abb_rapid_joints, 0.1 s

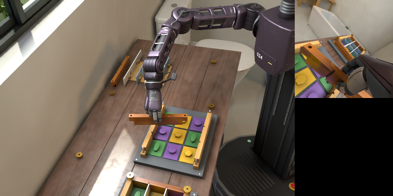R joints 98 21 -111 67 120 -42 -26, 612 -8 146, -1 1 -100, 51 86 0, 13, tips 12 26 104, 19 51 106, 5 52 105, -9 36 47, -19 36 42. Torso joints 651. Base. Camera 994 820 1076, -29 -69 -67, -89 44 -7
MoveAbsJ [98.5,21.4,-110.8,66.8,120.4,-42.5,-25.6], vmax, fine, tool0;
g_MoveTo 12.9;
Set_thumb [12.4,26.0,104.3];
Set_index [19.4,51.4,105.7];
Set_middle [5.4,51.6,105.4];
Set_ring [-8.9,36.0,46.9];
Set_little [-18.5,35.5,42.4];
Set_torso [650.6];
Set_base [0.0,0.0,0.0];

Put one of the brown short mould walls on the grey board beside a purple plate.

MoveAbsJ [100.1,11.6,-117.6,63.4,117.8,-34.9,-10.2], vmax, fine, tool0;
g_MoveTo 0.6;
Set_thumb [14.1,44.0,98.4];
Set_index [17.8,41.3,101.7];
Set_middle [4.4,43.5,101.8];
Set_ring [-9.1,36.3,46.9];
Set_little [-18.2,35.5,42.3];
Set_base [0.1,0.2,0.0];
